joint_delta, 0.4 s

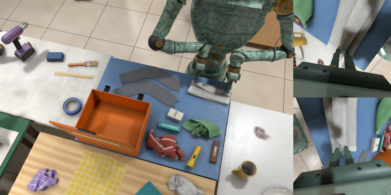R joints 57 21 -121 120 41 -112 62, 291 -78 34, 58 1 -82, 81 7 57, 16. L joints 9 31 -65 121 15 -98 15, 312 112 35, 57 0 -82, -82 -7 -57, 16. Torso joints 410. Base. Camera 1170 -130 1368, -46 -14 -88, -26 97 -2

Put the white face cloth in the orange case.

R614420384521585502639524 L490500504522504477502524 B500500500
